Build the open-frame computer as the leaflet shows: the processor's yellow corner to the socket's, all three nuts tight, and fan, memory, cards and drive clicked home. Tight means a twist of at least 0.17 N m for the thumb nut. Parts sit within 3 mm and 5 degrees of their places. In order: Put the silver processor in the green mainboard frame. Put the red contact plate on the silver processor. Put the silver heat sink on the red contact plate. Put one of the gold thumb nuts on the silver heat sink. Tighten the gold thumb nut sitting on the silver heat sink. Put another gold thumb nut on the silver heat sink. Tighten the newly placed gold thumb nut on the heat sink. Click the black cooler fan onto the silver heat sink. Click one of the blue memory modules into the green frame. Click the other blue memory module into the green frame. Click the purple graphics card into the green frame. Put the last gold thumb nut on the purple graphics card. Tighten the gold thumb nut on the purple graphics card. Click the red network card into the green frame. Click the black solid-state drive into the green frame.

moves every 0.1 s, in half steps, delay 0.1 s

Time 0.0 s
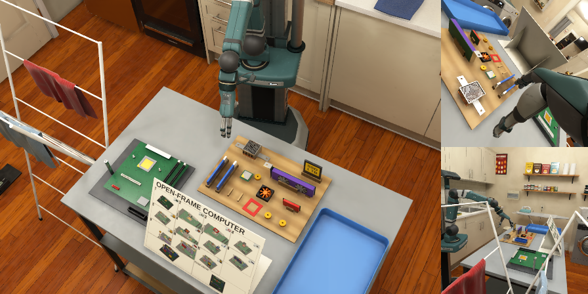C555 R473846515500600500475500403096t515488623i521606624m504606625e498778629

hold
R500498500
R500490500e500492500
R500482500e500482500
R500472500e500470500
R500466500e500462500
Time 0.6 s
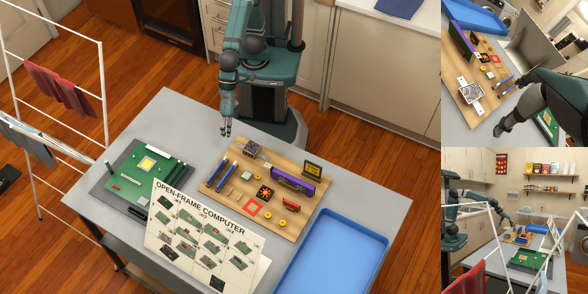C555 R473843515500600500475500403096t515488623i521606624m504606625e498775629

R500456500e500456500
R500448500e500454500
R500444500e501454502
R500448500e501456502
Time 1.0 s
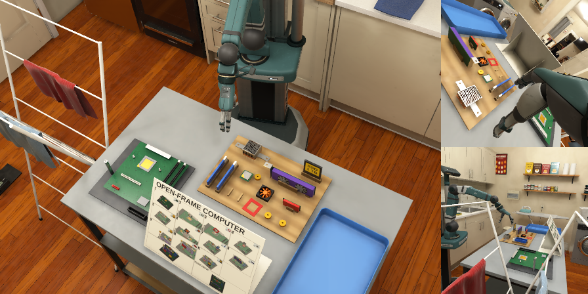C555 R473832515500600500475500403096t515488623i521606624m504606625e498766629

R498454501e500456500
R498456501e500456500
R500456500e500456500
R500458500e500456500
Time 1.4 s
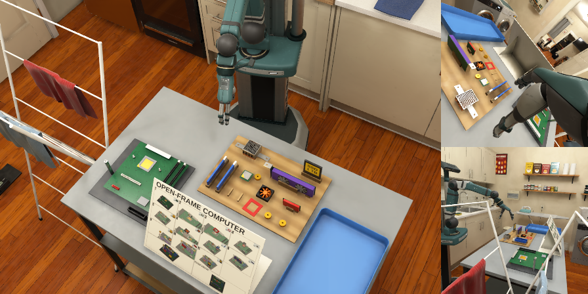C555 R473824515500600500475500403096t515488623i521606624m504606625e498757629

R500458500e500456500
R500458500e500456500
R500456500e500456500
R500456500e500456500
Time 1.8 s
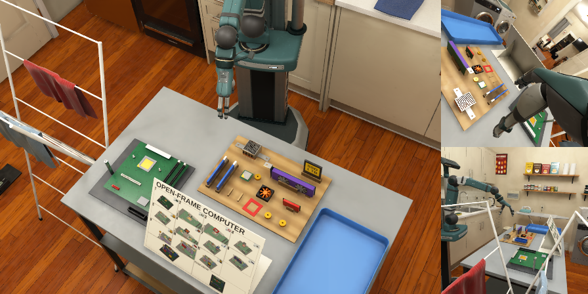C555 R473814515500600500475500403096t515488623i521606624m504606625e498748629

R500454500e500456500
R500456500e500456500
R500456500e500456500
R500458500e500456500
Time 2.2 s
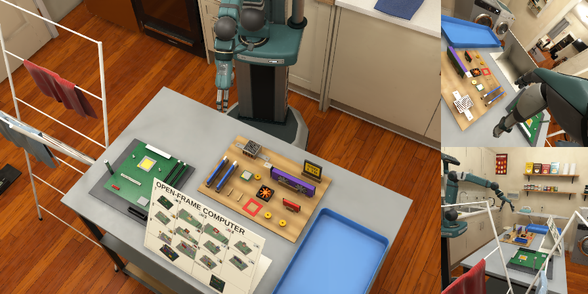C555 R473806515500600500475500403096t515488623i521606624m504606625e498739629

R500456500e500456500
R500456500e500456500
R500456500e500456500
R500456500e500456500
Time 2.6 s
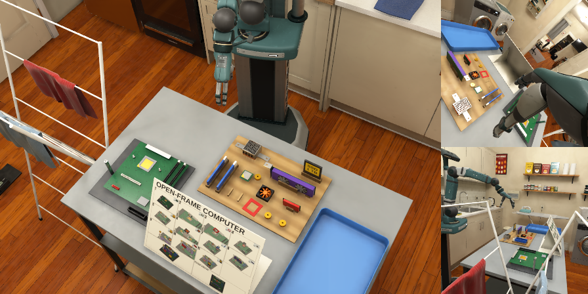C555 R473795515500600500475500403096t515488623i521606624m504606625e498730629

R500458500e500456500
R500458500e500456500
R500456500e500456500
R500456500e500456500
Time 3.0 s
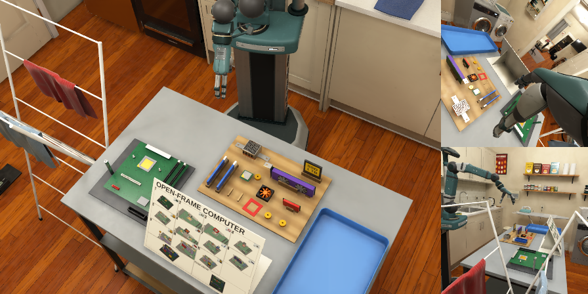C555 R473788515500600500475500403096t515488623i521606624m504606625e498721629

R500456500e500456500
R498458501e500456500
R498464501e499456498
R500472500e499460498
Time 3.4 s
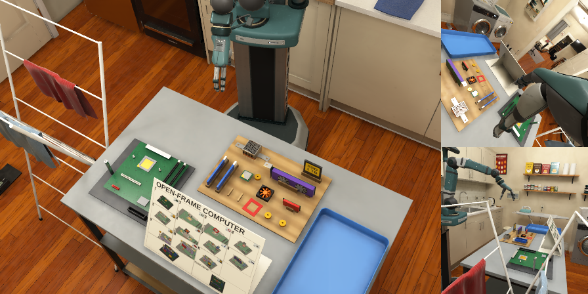C555 R473779515500600500475500403096t515488623i521606624m504606625e498712629

R500482500e499474498
hold
hold
R500498500
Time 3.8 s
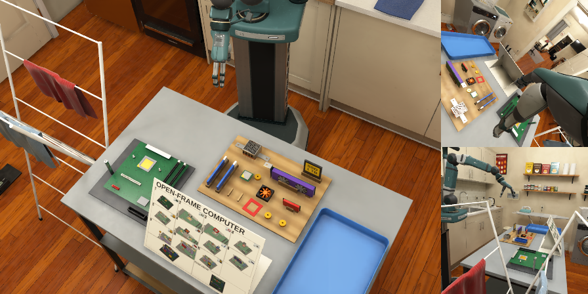C555 R473776515500600500475500403096t515488623i521606624m504606625e498708628

hold
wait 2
E486504
E459513
E423523
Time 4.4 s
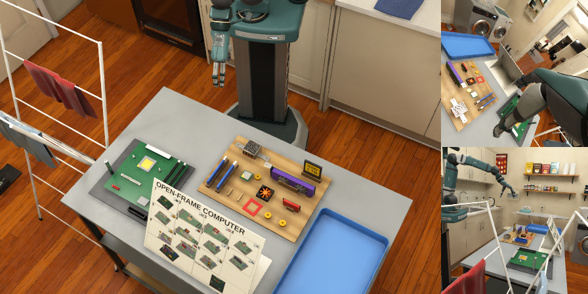C555 R473776515500600500475500403096t515488623i521606624m504606625e498708629

E392533
E374538
E374539
E392533
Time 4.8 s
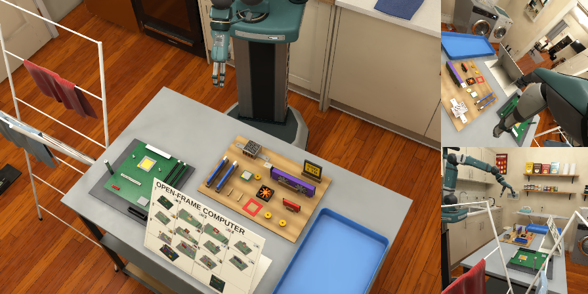C555 R473776515500600500475500403096t515488623i521606624m504606625e498708629

E426523
hold
hold
hold
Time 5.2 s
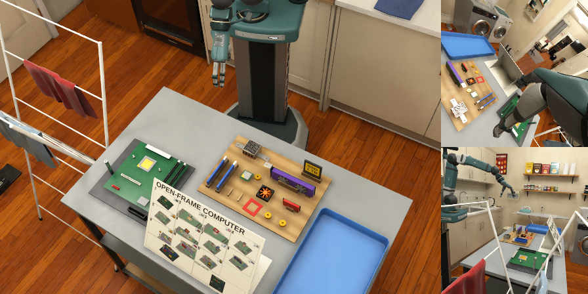C555 R473776515500600500475500403096t515488623i521606624m504606625e498708629

hold
hold
hold
R473514506500506500500
R445530514500512500500
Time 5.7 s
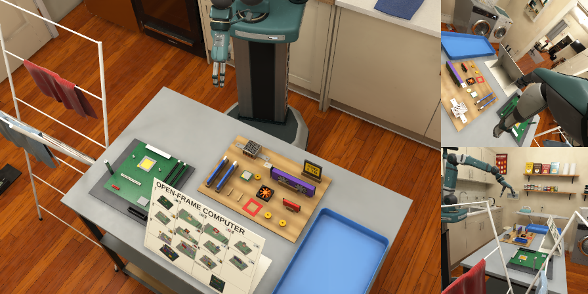C555 R472777515500600500474500403096t515488623i521606624m504606625e497708628

R424542522500518500500
R412548527500520500500
R408552532500522500500
R407552536500522500500
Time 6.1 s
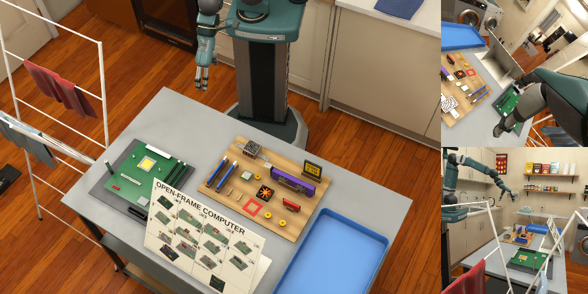C555 R453788521501600500459500409096t515488623i521606624m504606625e495709627

R407550542500522500500
R408550544499522502500
R412550548499522502500
R412552552502520501500
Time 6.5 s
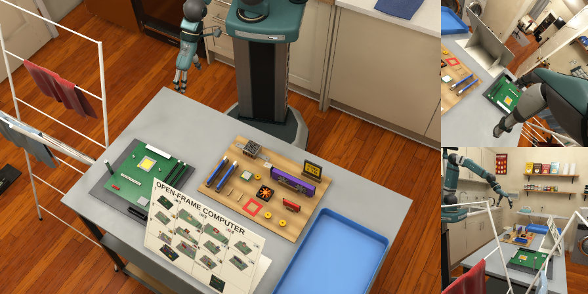C555 R438797528501600499447500415096t515488623i521606624m504606625e492709625

R415552555502520501500
R417552558499522502500
R418550560499522502500
R421550565500522500500
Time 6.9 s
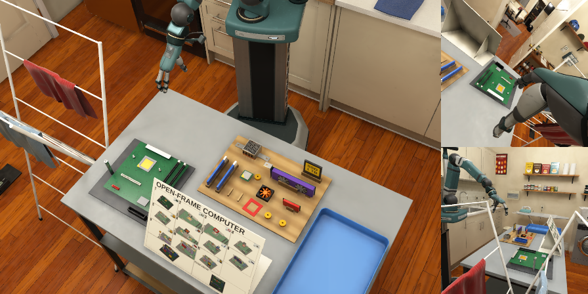C555 R420808541500600500434500425096t515488623i521606624m504606625e487710622

R424550568502522501500
R426552569500522500500
R429552572499522502500
R432552575499520502500
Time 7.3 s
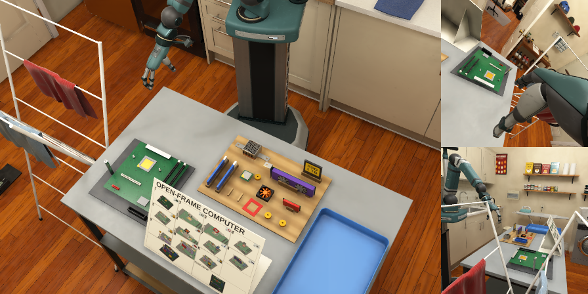C555 R407818552501600499424500435096t515488623i521606624m504606625e480712621

R438550577502520501500
R442546576502520501500
R452540567500518500500
R465530552499514502500
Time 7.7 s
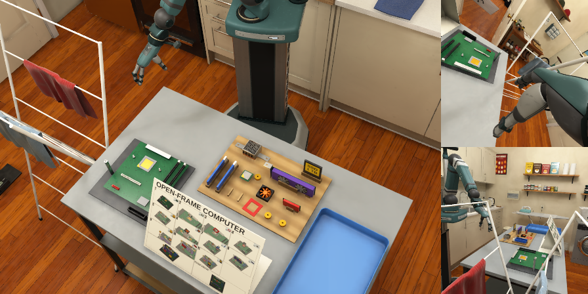C555 R396827567501600500416500446096t515488623i521606624m504606625e472714620

R480516531
hold
hold
hold
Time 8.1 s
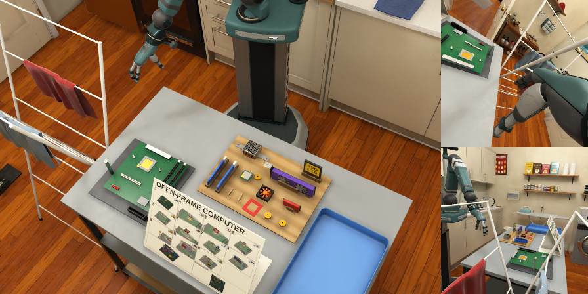C555 R394830570500600500414500449096t515488623i521606624m504606625e471715621

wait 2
Rm500499500
Ri498500500m500485500
Ri496500500m500453485
Ri495500500m501445465
Rm502460454
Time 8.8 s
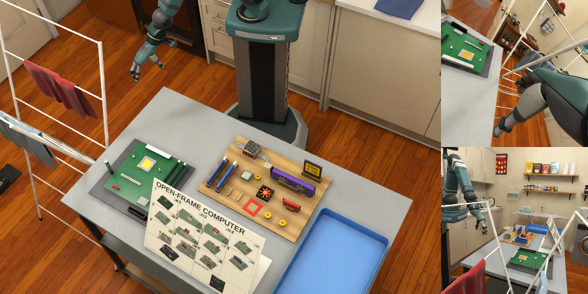C555 R394829570500600500414500449080t515488623i517606624m504560610e471715621

Ri498500500m502483465
hold
hold
hold
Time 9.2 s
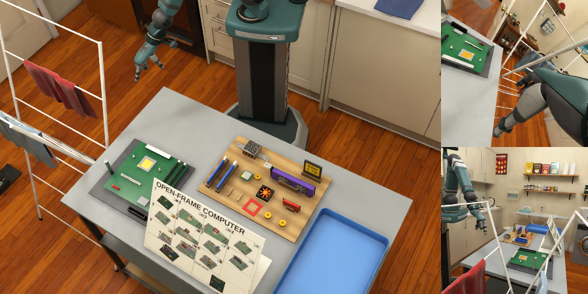C555 R394829570500600500414500449071t515488623i516605624m506543575e471715621

B500500502
B501500507
B502500516
B503500526
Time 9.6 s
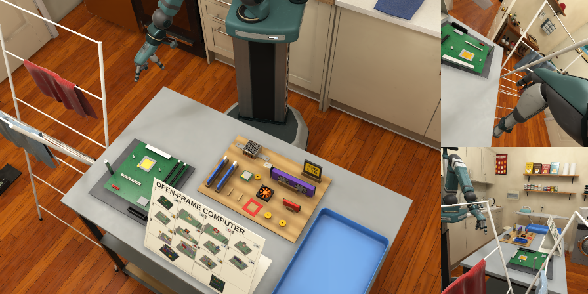C555 R395829569500600500415500448071t515488623i516606624m506543575e471715620

B503500535
R501500498 B504500542
B505500549
B506500557
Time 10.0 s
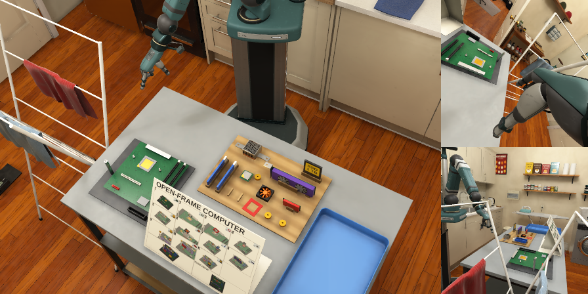C555 R403829557500600500420500439071t515488623i516606624m506543575e475715615

B507500564
R502500501 B508500570
B508501575
B508501579
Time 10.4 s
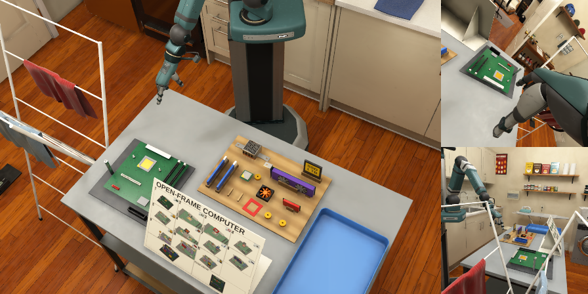C555 R423830537500600500433500426071t515488623i516606624m506543575e482715607

B508501582
B509501585
R501500499 B509501587
B510501588
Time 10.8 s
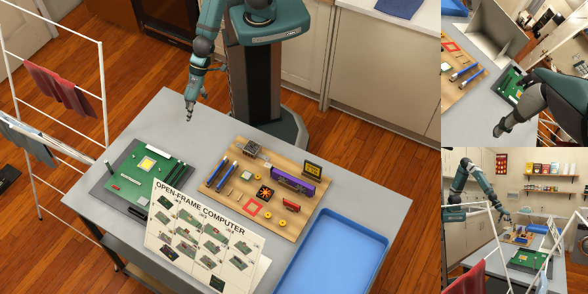C555 R451830518500600500452500412071t515488623i516606624m506543575e493715599

B510501589
B509501587
B509501585
B509501583
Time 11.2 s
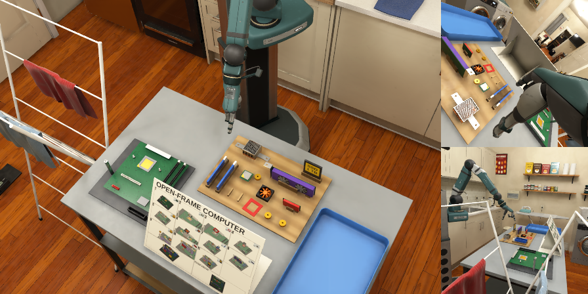C555 R491830504500600500479500402071t515488623i516606624m506543575e506715595

B508501580
B507501575
B507501570
B507501563
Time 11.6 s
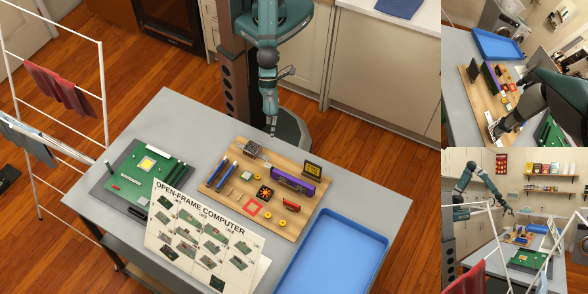C555 R522830502500600500500500400071t515488623i516606624m506543575e518715593

B506501558
R500500500 B505501550
B505500543
R498500500 B504500535
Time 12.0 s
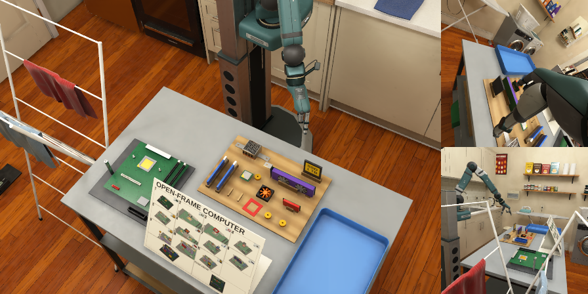C555 R544829504500600500515500401071t515488623i516606624m506543575e527715594

B503500527
B501500518
R498498500 B501500509
B505500502
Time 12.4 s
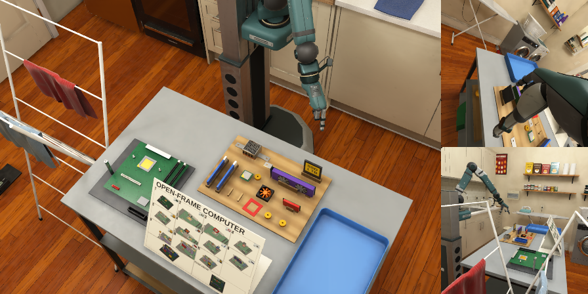C555 R552830505500600500520500402071t515488623i516606624m506543575e530715594

B517500500
B532500499
B546500498
B556500498
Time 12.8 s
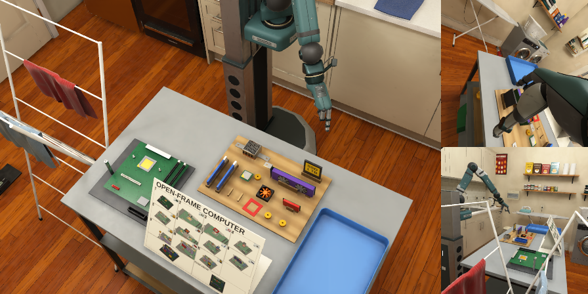C555 R560829501500600499521499402071t515488623i516606624m506543575e539715588

B561500498
B562500499
B558500499
R498500500 B551500499
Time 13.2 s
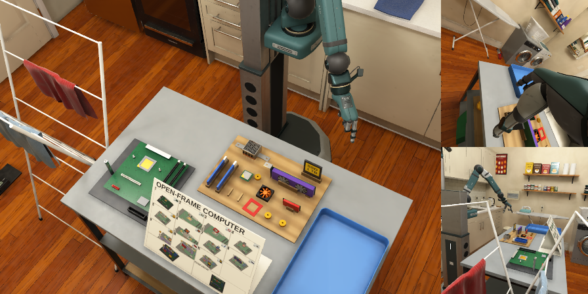C555 R580830487500600500521500402071t515488623i516606624m506543575e560715575

B539500499
B525500500
hold
hold
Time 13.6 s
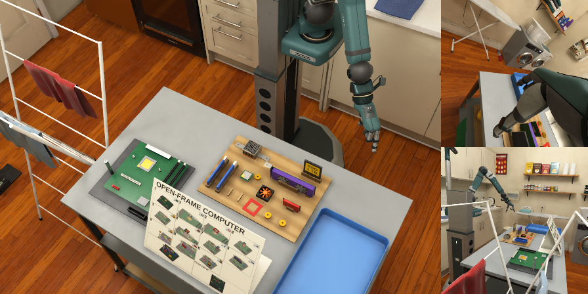C555 R592830479500600500520500402071t515488623i516606624m506543575e569715568

hold
hold
hold
hold
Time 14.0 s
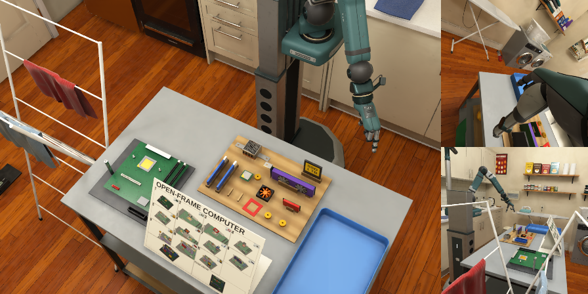C555 R592830479500600500520500402071t515488623i516606624m506543575e569715568

hold
hold
hold
R472512489500506500500t500508501i500493501
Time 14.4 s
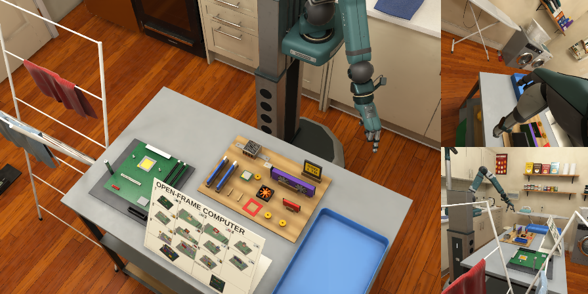C555 R592830480500600500521500402071t515488623i516606624m506543575e569715568

R439524475500514500500t500511501i500489501
R413534466500520500500t500513500i500487500
R401538466500522500500t500511497i500486492
R393538470500524500500t500512490i500486484
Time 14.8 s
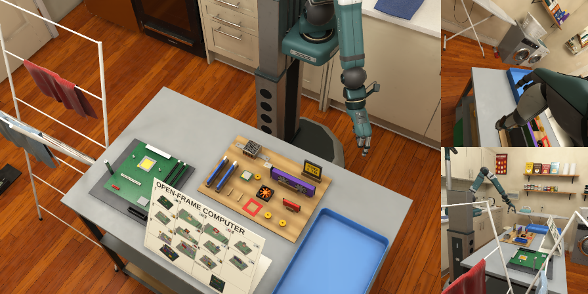C555 R580835475500600500510500401051t515501624i516591625m506543575e566718562

R389538472500524500500t500513483i500489484
R387538478500524500500i501490491
R388538482500522502500t501511491i501497497
R386538489498522502500t500503497i501495499
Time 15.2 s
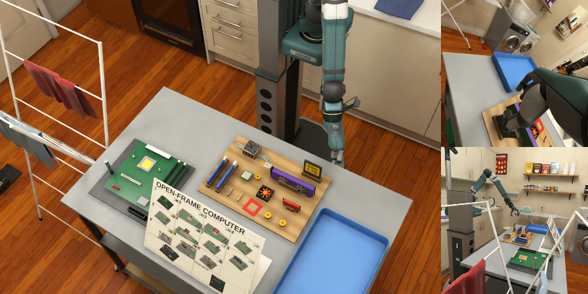C555 R558843469501600500493500400028t516516608i516575608m506543575e558723554

R386538493498522502500t501505499
R384538497500524500500i500497500
R384538501500524500500
R386536507500522500500t500502500i501496499m500500499
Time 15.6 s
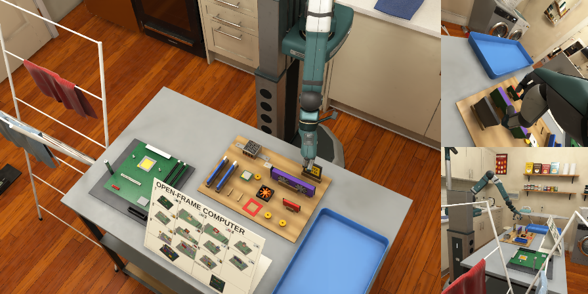C555 R536850468501600500477500403021t517521606i517571607m506543575e549728548

R386536513500522502500i500499500
R386536517500522502500t500503499i501495499m500500499
R388536521500522502500t500500501i499502501m500501500
R389536527500522502500t500499501
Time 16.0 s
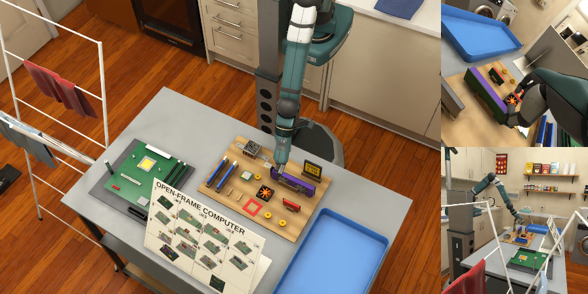C555 R514858470500600500463500407016t517524606i517568607m506543574e538734545

R391536530500522502500m500500501
R395540532500520500500t500499500i500501500
R405544532500518500500
R435552523500512502500
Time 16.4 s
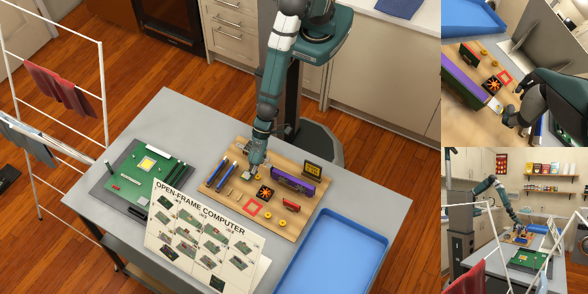C555 R493866476501600500449501414019t517523607i517571608m506543575e527741544

R466554515500506502500
R488538506
hold
hold
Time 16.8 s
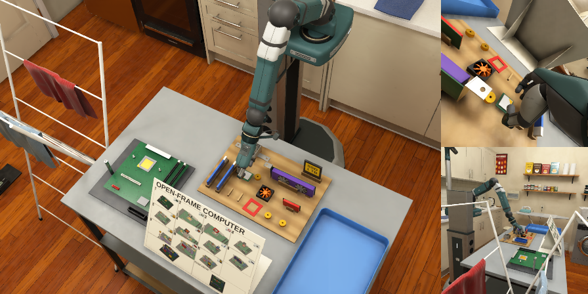C555 R486875478500600501446501416019t517523607i517571608m506543575e523746542

hold
R500510500
R500522500
R500528500
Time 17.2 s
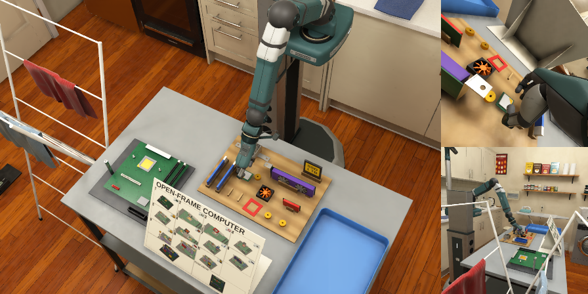C555 R486877478500600500446500416019t517523607i517571608m506543575e523748541

R500528500
R500526500
R500526502
R500516500
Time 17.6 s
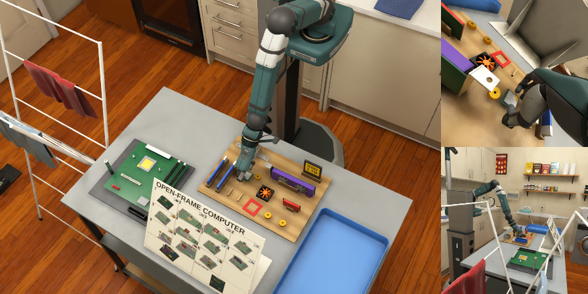C555 R486882478500600500446500416019t517523607i517571608m506543575e521752539

hold
hold
Rt501505500
hold
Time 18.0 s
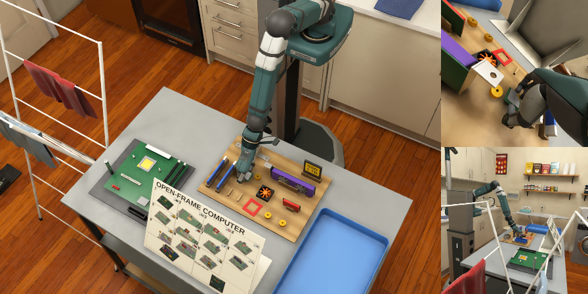C555 R486883478500600500446500416019t517523607i517571607m506543575e521753539

Rt500502500
Rt500501499i501496499m500500499
Rm500500497
Rt500502498
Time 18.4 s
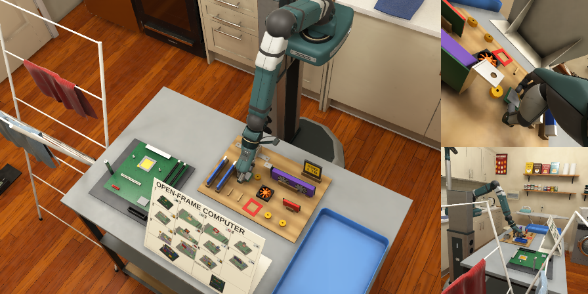C555 R486883478500600500446500416017t517524607i517571607m506543574e521753539

Rt500503499m500500497
Rt500504499m500500497
hold
R500498500t500505498i500495499m500500497
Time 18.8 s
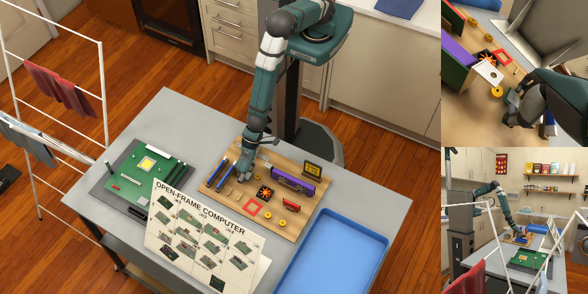C555 R486883478500600500446500416018t517524607i517570607m506544570e521753539

R500484498
R498470494t501507498i501494498m500501498
R491464476
R485468454500498500500t501508498i501493498m500501498
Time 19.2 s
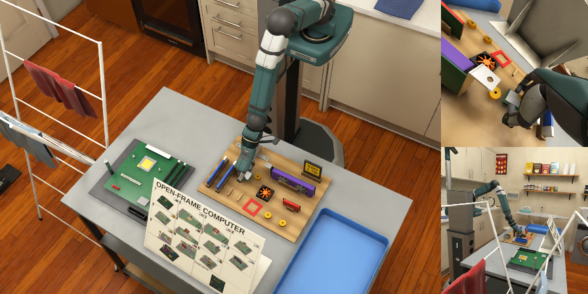C555 R486879477500600500446500416018t517524606i517570607m506544567e522750540

R478470430500496500500
R474472417500496500500t500509497i501491497m500500497
R472470411500496500500
R474470409500496500500
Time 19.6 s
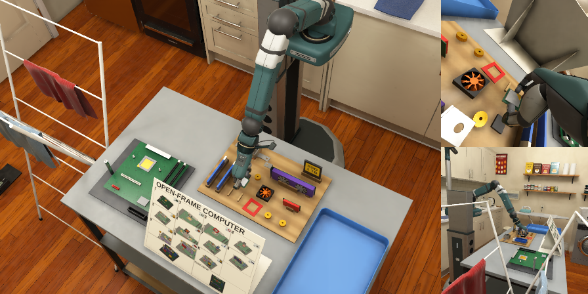C555 R481873463500600501448501415018t517524607i517571608m506545564e523754537

R476470409498496500500
R478472414498496502500
R482476428498496502500
R489480446
